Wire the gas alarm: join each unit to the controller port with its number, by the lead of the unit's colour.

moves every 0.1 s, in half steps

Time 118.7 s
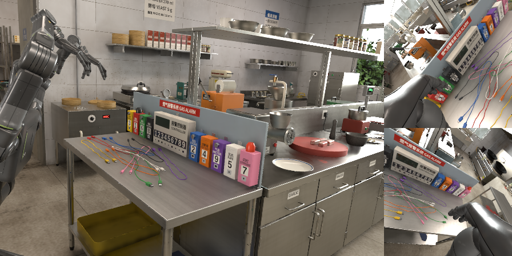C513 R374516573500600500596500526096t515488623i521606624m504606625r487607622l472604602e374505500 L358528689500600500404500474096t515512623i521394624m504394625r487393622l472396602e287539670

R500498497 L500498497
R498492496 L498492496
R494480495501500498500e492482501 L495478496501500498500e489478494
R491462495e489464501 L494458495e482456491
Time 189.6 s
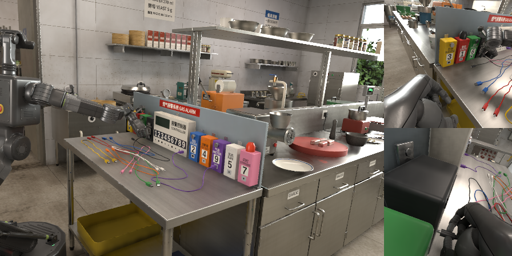C513 R431622718531593521558500418001t516535605i519557607m506545563r490543556l478542551e391573651 L318597768527574439409500459013t515473624i515434625m506456574r490459566l479461559e232585734

Rt504520488i504482487
Rt505523485i504478484
R502496501501498498500t506525484i505477483
Rt506525484
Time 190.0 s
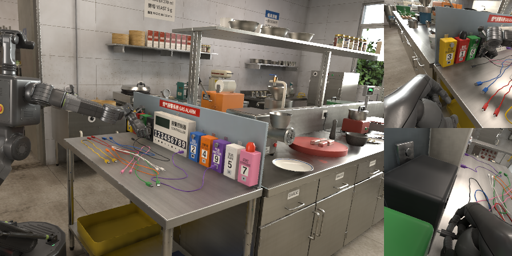C513 R432622718531593522558500419000t516535606i519556607m506545563r490543556l478542551e391573651 L318597768527574439409500459013t515473624i515434625m506456574r490459566l479461559e232585734

R503496502503500500500
R505496506502504501500
R508496509500508500500
R509496512500508500500
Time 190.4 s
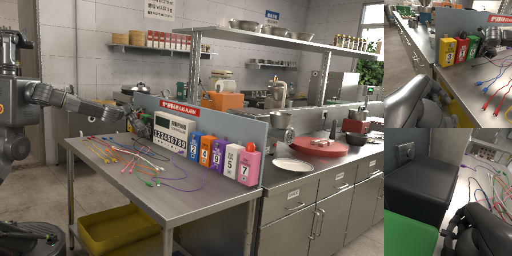C513 R432623718531593521556500417000t516536606i519557608m506545563r490543556l478542551e391573652 L318597768527574439409500459013t515473624i515434625m506456574r490459566l479461559e232585734

R511496511501508498500
R513496513501508498500
R515496514501508498500t506524483
R516496515501508498500
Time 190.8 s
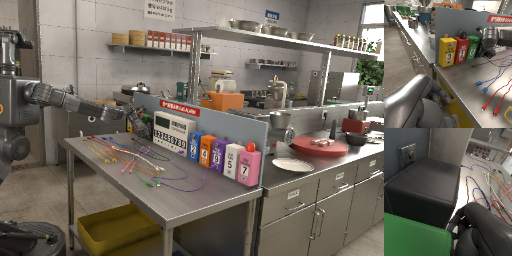C513 R433622719533592519551500414000t514537605i518557608m506545563r490543556l478542551e389574655 L318597768527574439409500459013t515473624i515434625m506456574r490459566l479461559e232585734

R516496515500508500500
R511496511500506500500
hold
R505498504503488500500
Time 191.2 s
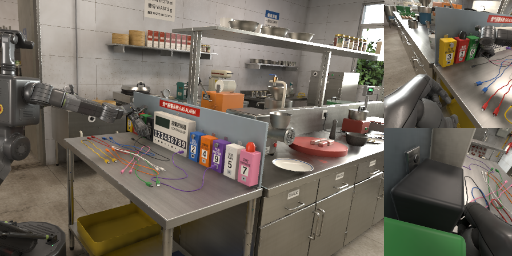C513 R434622720533593518548500412000t512537605i518557608m506545563r490543556l478542551e388573658 L318597768527574439409500459013t515473624i515434625m506456574r490459566l479461559e232585734

R500498497503478500500e518492466
R498498496502480501500
R500498497500490500500
hold
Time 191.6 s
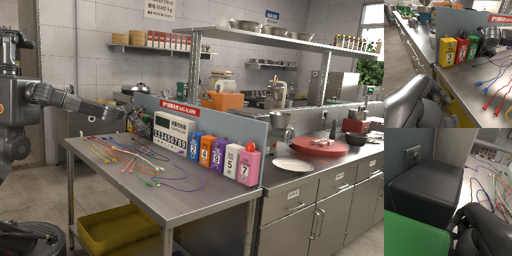C513 R433622720531592522557500418000t514537605i518557608m506545563r490543556l478542551e391572653 L318598768527574439409500459013t515473624i515434625m506456574r490459566l479461559e232585734

hold
Rt505518489i504481488
Rt501507497i501493497
R499496502t500499500i500500501
Rt500499500i500501500
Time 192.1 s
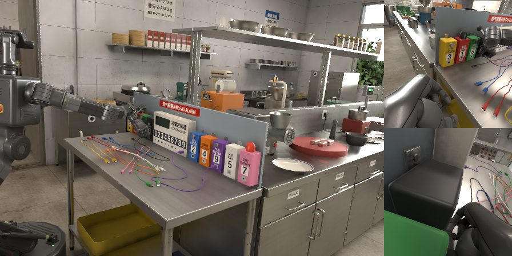C513 R433622720531592522557500418001t513535606i518558609m506545563r490543556l478542551e391572653 L318597768527574439409500459013t515473624i515434625m506456574r490459566l479461559e232585734

Rt501498499i500501499
R498496499t501498500i500501499
R494480495t501494500i499506499m500500502r500499501l500499501
R486462489t502494501i499507500m500499506r500499502l500500503
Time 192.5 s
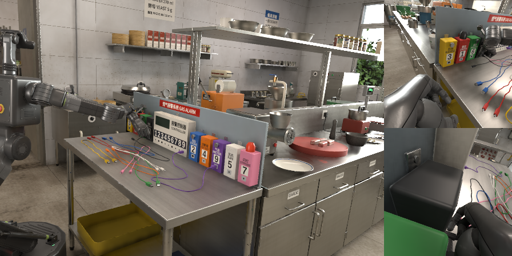C513 R433621719531592522557500418008t514530605i518563608m506545564r490542556l478541552e391572653 L318598768527574439409500459013t515473624i515434625m506456574r490459566l479461559e232585734

R470440477500498500500t502497501i499504500r500498506l500499504
R456432466500494500500t502500501i500501500m500500506r500499504l501497504
R450440469503474500500i500499500m500500506l501498504
R457460484503454500500r500498503l501499504
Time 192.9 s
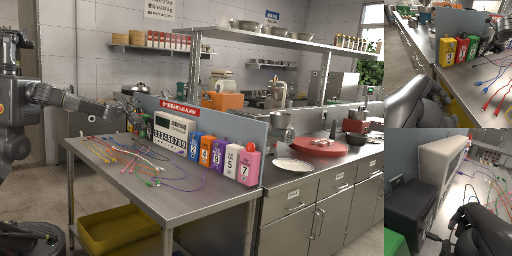C513 R426610715529592526565501424010t517529606i517565608m506544572r490541561l478539557e394569645 L318597768527574439409500459013t515473624i515434625m506456574r490459566l479461559e232585734

R466480499504438501500t501500500r500498503
R475490509506436499500m500500501r500499503
R480496513506434499500e514478433
R483498515506436499500r500501501
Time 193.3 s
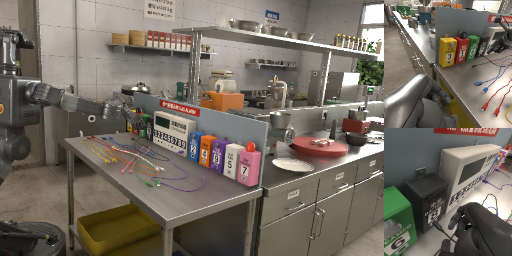C513 R421608717516591539591502458010t517529606i517565608m506543574r490539565l479539559e398566632 L318597768527574439409500459013t515473624i515434625m506456574r490459566l479461559e232585734

R485500516506436499500r500501501
R487500517508436499500r500501501
R487500517508436499500
R488500519507436500500
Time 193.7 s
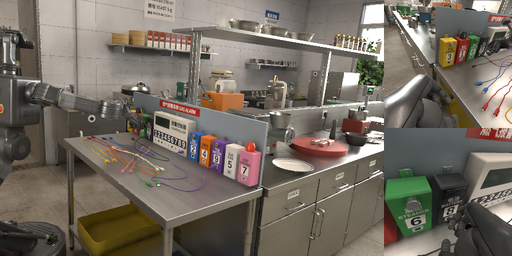C513 R418609721498589545600503498010t518529606i517565608m506543574r490540566l479539559e399562621 L318597768527574439409500459013t515473624i515434625m506456574r490459566l479461559e232585734

R487502520506434499500
R489502521506434499500
R487502520506436499500
R490502520507438500500
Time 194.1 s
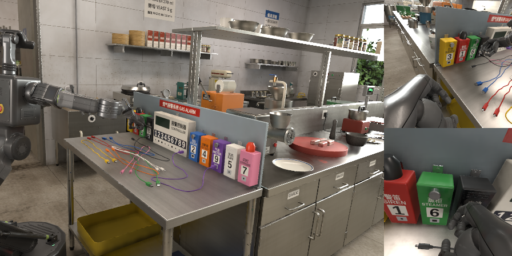C513 R415610725479588543592502540010t518529606i517565608m506543574r490540566l479539559e399560615 L318597768527574439409500459013t515473624i515434625m506456574r490459566l479461559e232585734

R492500517507450500500
R494498511506464499500
R495496506504480498500
hold
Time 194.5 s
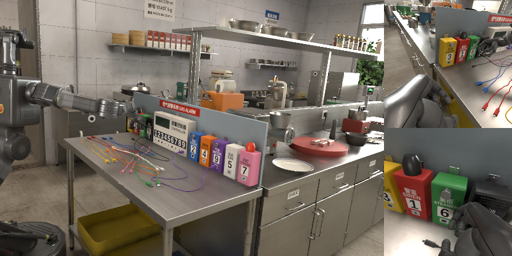C513 R414610727470586541581500559010t518529606i518564608m506543574r490540566l479539559e399560614 L318597768527574439409500459013t515473624i515434625m506456574r490459566l479461559e232585734

hold
R498498499
hold
R495510504i500501500
R487528513i500502500
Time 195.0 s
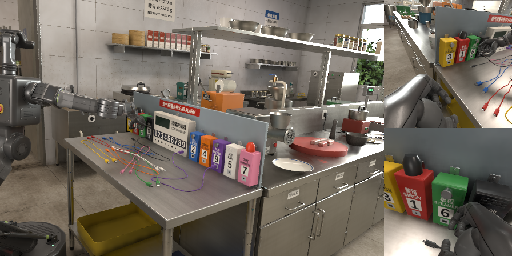C513 R414611727471586541581500559010t518529606i518564608m506543574r490540566l479539559e399560614 L318597768527574439409500459013t515473624i515434625m506456574r490459566l479461559e232585734

R478554526e500520533
R473572535497500500500
R475576536
R480570530
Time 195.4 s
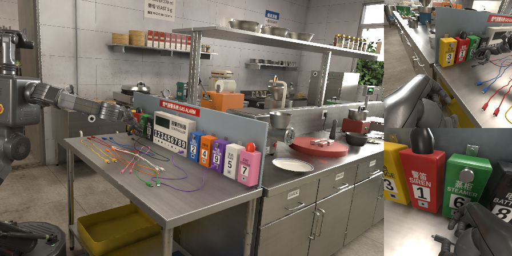C513 R409624733471587540581500559009t518529606i518564607m506543574r490540566l479539559e398565621 L318597768527574439409500459013t515473624i515434625m506456574r490459566l479461559e232585734

R488558519
R494546511i499503500
R496532505
R499530502
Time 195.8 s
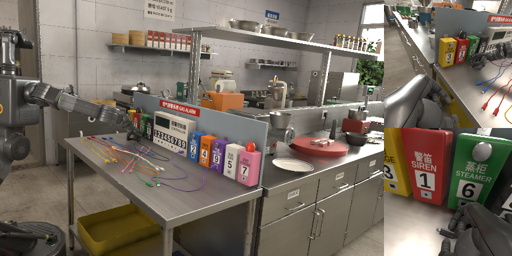C513 R408632735471587541581499559009t518529606i518564607m506543574r490540566l479539559e397570624 L318597768527574439409500459013t515473624i515434625m506456574r490459566l479461559e232585734

hold
Ri499504501
hold
Rt499502501i500499501
R503504502t499505501i500496501
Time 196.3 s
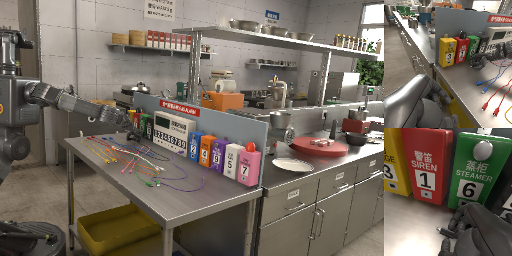C513 R408632735471587541581499559009t518529606i518564608m506543574r490540566l479539559e397570625 L318597768527574439409500459013t515473624i515434625m506456574r490459566l479461559e232585734

R504506505i500495500
Ri500495500
Rt499500500i500498500
Rt500505497i501494497m500500499r500500499l500500499
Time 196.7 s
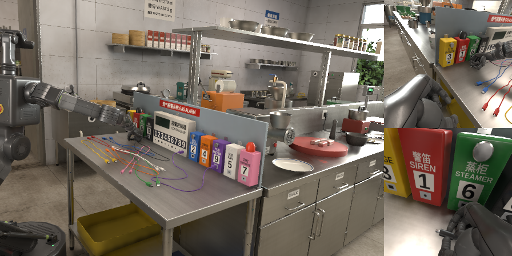C513 R408632735471587541581500559003t518533607i518558608m506543574r490540566l479539559e397570625 L318597768527574439409500459013t515473624i515434625m506456574r490459566l479461559e232585734

Rt501514493i503487492m500500497r500500497l500500498
R498506499t502520489i504482489m500500497l501500497
R497502498m500500497r500500497
R497482498m500500497r500500497l501501498
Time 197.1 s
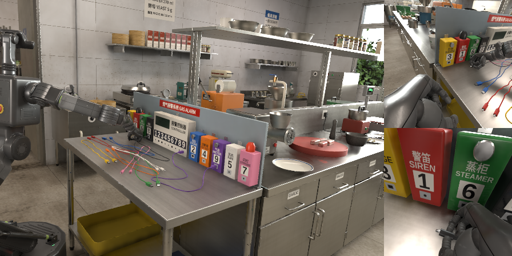C513 R409632736471587540581500559000t519534605i519556607m507544570r491540562l479539556e397570625 L318597768527574439409500459013t515473624i515434625m506456574r490459566l479461559e232585734

R498456496m500500497l501501498
R506428489500506500500t501517490i503484490m500500497r499500497l500500498
R516418472500512497500t501513493i503488493m500500497l500500498
R533434444498526496500t500508496i501492496m500500497r500501497l500500498
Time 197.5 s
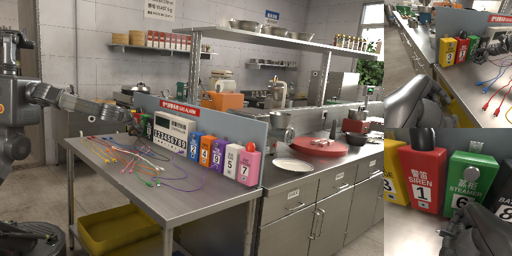C513 R410622734472587541583500556000t518534606i519556607m507544566r490540559l479540554e398566622 L318597768527574439409500459013t515473624i515434625m506456574r490459566l479461559e232585734

R549460419496536495500m500500497l500501498
R560482402495544494500r500501498l500501498
R564494398496546492500t501509495i502491494m500501498r499501499
R564496398496548492500t501508496i502492495r499501499l500501499
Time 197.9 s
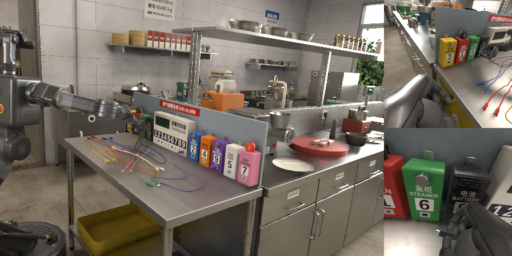C513 R421617717487589544594498533001t518534606i519556608m507544563r490541557l478541551e398560610 L318597768527574439409500459013t515473624i515434625m506456574r490459566l479461559e232585734

R564498398496548492500m500501499r500501499
R564496398495548494500r500502499
R564498398495548494500
R562498399495548494500
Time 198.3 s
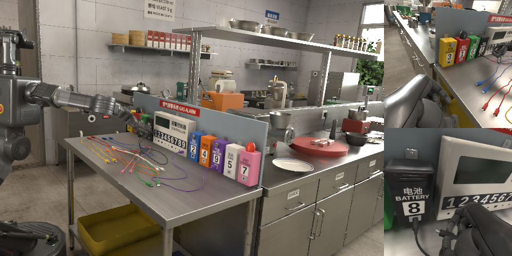C513 R435617698505590543600494502001t518534606i520556608m507545562r490543556l478542551e397554601 L318597768527574439409500459013t515473624i515434625m506456574r490459566l479461559e232585734

R562500399495548494500
R564498400496546492500
R565496399496548492500
R565496399495548494500
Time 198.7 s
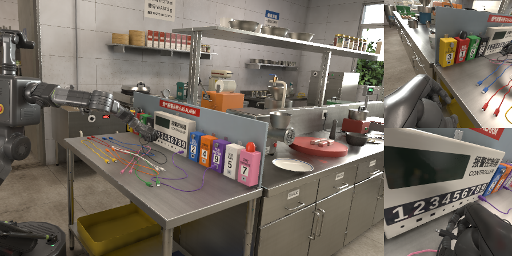C513 R448617679522590537595489471001t518534606i520556608m507545562r490543556l478542551e395549596 L318597768527574439409500459013t515473624i515434625m506456574r490459566l479461559e232585734

R564498400495548494500
R565498399495548494500
R566498402493548492500
R564496403495548494500
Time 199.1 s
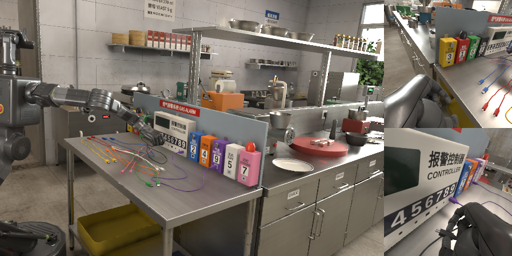C513 R461617659535590525581484444001t519534606i520556608m507545562r490543556l478542551e395548595 L318597768527574439409500459013t515473624i515434625m506456574r490459566l479461559e232585734

R561498408495544494500
R551496421496538492500
R537498442496528495500
R519498469
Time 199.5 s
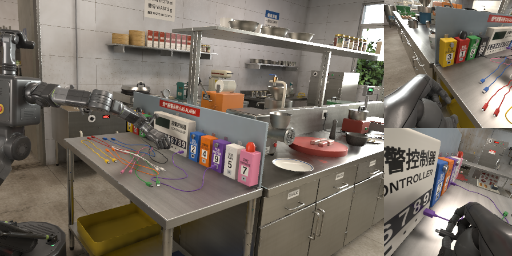C513 R471618645543589513565480427001t519534606i520556608m507545562r490543556l478542551e395549596 L318597768527574439409500459013t515473624i515434625m506456574r490459566l479461559e232585734

hold
hold
hold
hold
